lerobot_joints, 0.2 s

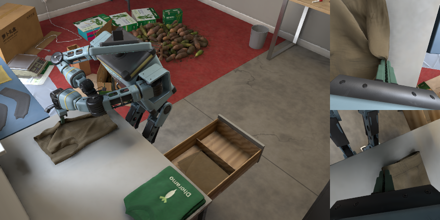R joints 94 47 -103 142 64 -51 -71, 238 -60 202, -16 53 -83, 27 83 48, 3. L joints 108 -15 -99 60 82 -78 68, 489 -153 206, 9 -1 -100, -16 -99 -1, 3. Torso joints 412. Base. Camera 913 1281 1558, -50 -54 -68, -75 66 2
{"right_j1.pos": 94.3, "right_j2.pos": 46.7, "right_j3.pos": -103.5, "right_j4.pos": 141.7, "right_j5.pos": 63.6, "right_j6.pos": -51.3, "right_j7.pos": -70.6, "right_grip.pos": 3, "left_j1.pos": 107.7, "left_j2.pos": -15.4, "left_j3.pos": -99.3, "left_j4.pos": 60.0, "left_j5.pos": 81.6, "left_j6.pos": -78.4, "left_j7.pos": 68.3, "left_grip.pos": 3, "t1.pos": 412.5, "forward.pos": 0.0, "left.pos": 0.0, "turn_left.pos": 0.0}

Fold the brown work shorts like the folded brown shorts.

{"right_j1.pos": 92.5, "right_j2.pos": 49.6, "right_j3.pos": -104.0, "right_j4.pos": 141.7, "right_j5.pos": 62.2, "right_j6.pos": -46.8, "right_j7.pos": -74.1, "right_grip.pos": 0, "left_j1.pos": 107.4, "left_j2.pos": -15.8, "left_j3.pos": -99.3, "left_j4.pos": 59.0, "left_j5.pos": 81.5, "left_j6.pos": -78.2, "left_j7.pos": 67.2, "left_grip.pos": 0, "t1.pos": 412.5, "forward.pos": 0.0, "left.pos": 0.1, "turn_left.pos": 0.0}
